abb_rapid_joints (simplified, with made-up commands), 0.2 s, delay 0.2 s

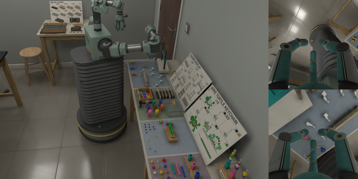R joints 100 31 -89 108 -137 136 18, 465 -176 946, 3 -26 -97, -99 -13 0, 29, tips 0 -22 146, 20 11 146, -19 11 146. L joints 149 64 -125 128 157 -113 -127, 327 318 1036, 0 0 -100, 76 -65 0, 32, tips 0 24 146, 21 -12 147, -21 -12 147. Torso joints 277. Base. Camera -359 -1689 1867, 32 73 -61, 93 -38 3
T_ROB_R: MoveAbsJ [99.6,31.2,-89.3,108.2,-137.0,136.2,17.8], v10, fine, tool0;
T_ROB_R: g_MoveTo 28.5;
T_ROB_R: Set_thumb [0.0,-22.3,146.4];
T_ROB_R: Set_index [19.6,11.1,146.5];
T_ROB_R: Set_middle [-19.0,11.1,146.2];
T_ROB_L: MoveAbsJ [148.6,64.0,-124.6,127.6,156.9,-112.5,-126.8], v10, fine, tool0;
T_ROB_L: g_MoveTo 32.4;
T_ROB_L: Set_thumb [0.0,24.4,146.2];
T_ROB_L: Set_index [20.8,-11.9,146.6];
T_ROB_L: Set_middle [-21.0,-12.1,146.6];
Set_torso [277.1];
Set_base [0.0,0.0,0.0];

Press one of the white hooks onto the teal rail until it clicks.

T_ROB_R: MoveAbsJ [89.9,32.5,-91.0,110.4,-142.3,129.5,24.1], v200, fine, tool0;
T_ROB_R: Set_thumb [0.0,-22.5,146.1];
T_ROB_R: Set_index [19.1,11.4,146.6];
T_ROB_R: Set_middle [-19.5,11.7,146.6];
T_ROB_L: Set_thumb [0.0,24.0,146.5];
T_ROB_L: Set_index [20.7,-11.8,146.7];
T_ROB_L: Set_middle [-20.9,-12.1,146.6];
